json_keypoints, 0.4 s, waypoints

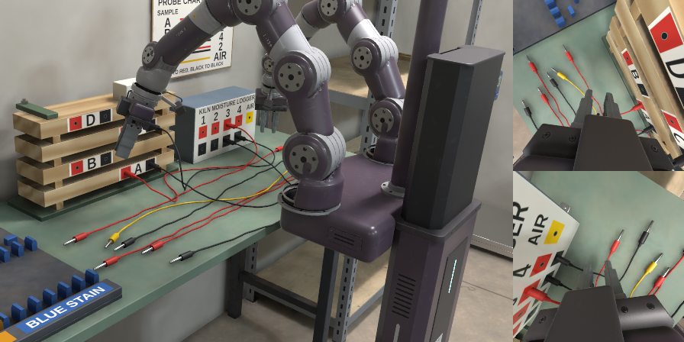R 503 -288 86, 17 -20 -97, -77 -64 0, 24. L 481 316 165, 22 29 -93, 79 -61 0, 24. Base. Camera -514 1204 651, 53 -76 -37, -80 -60 7
{"right": {"points": [483.5, -264.0, 202.3, 520.2, -274.3, 86.4, 486.6, -302.2, 86.5]}, "left": {"points": [454.1, 280.8, 276.7, 498.3, 302.3, 165.1, 463.7, 328.9, 165.0]}, "base": [0.0, 0.0, 0.000]}

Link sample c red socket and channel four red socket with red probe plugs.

{"right": {"points": [482.6, -281.3, 200.3, 512.8, -314.3, 86.9, 470.4, -324.9, 87.1]}, "left": {"points": [453.5, 362.4, 234.3, 482.5, 402.2, 122.7, 439.6, 410.5, 123.1]}, "base": [-0.1, 0.0, 0.000]}
